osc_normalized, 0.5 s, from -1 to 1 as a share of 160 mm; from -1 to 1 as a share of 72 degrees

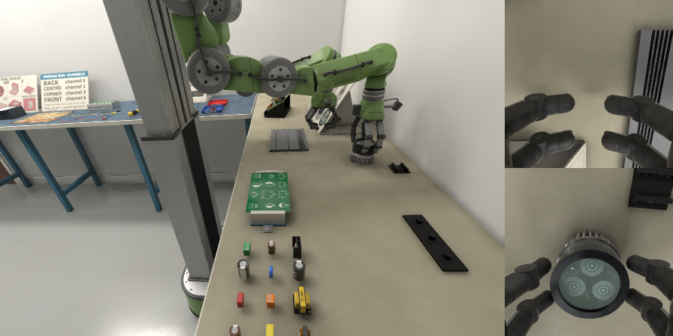R 557 -52 65, 0 0 -100, 10 -100 0, 70, tips 18 -42 146, 18 43 146, -18 43 146, -18 -43 146. L 444 109 60, 0 0 -100, -100 2 0, 24, tips 18 20 130, 18 -20 131, -18 -20 131, -18 20 131. Base. Camera 273 -784 413, -12 85 -51, 99 9 -8

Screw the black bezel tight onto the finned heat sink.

[-0.003, -0.002, -0.026, 0.003, -0.006, -0.194, 0.34, 0.000, 0.145, -0.029, 0.000, -0.199, -0.049, 0.000, -0.198, -0.049, 0.000, 0.198, -0.049, 0.000, 0.000, 0.000, 0.000, 0.000, 0.000, 0.62, 0.000, 0.000, 0.000, 0.000, 0.000, 0.000, 0.000, 0.000, 0.000, 0.000, 0.000, 0.000, 0.000, 0.000, 0.000]
